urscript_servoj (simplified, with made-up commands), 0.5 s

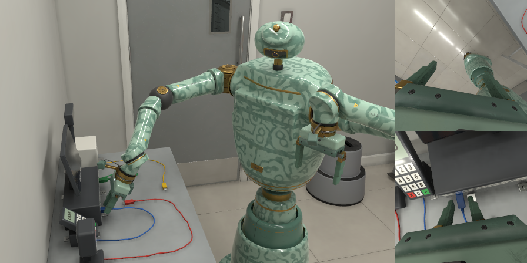R joints 96 16 -118 57 -127 68 -115, 694 -209 51, 44 -24 -87, -49 -87 0, 33. L joints 138 79 -103 125 162 -136 99, 347 358 304, 0 0 -100, 0 -100 0, 110. Torso joints 310. Camera 1269 852 886, -62 -66 -42, -73 68 1
right: servoj([1.6773, 0.2725, -2.0520, 0.9900, -2.2189, 1.1869, -2.0088])
right: rq_move(179)
left: servoj([2.4065, 1.3745, -1.8036, 2.1732, 2.8278, -2.3668, 1.7252])
left: rq_move(0)
set_torso([0.310])

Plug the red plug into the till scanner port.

right: servoj([1.7555, 0.3349, -2.0713, 1.1616, -2.2467, 1.2390, -1.9525])
right: rq_move(167)
left: servoj([2.4069, 1.3738, -1.8036, 2.1737, 2.8285, -2.3668, 1.7264])
